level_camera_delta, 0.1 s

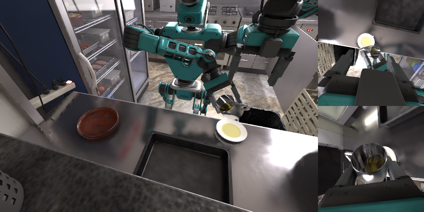R 262 401 435, 39 64 -66, -78 61 13, 75. L 251 229 365, 0 100 0, -96 0 29, 94. Camera 1397, -2 67 74, 100 3 0

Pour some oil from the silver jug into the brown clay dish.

R459493498496514504481 L500500500
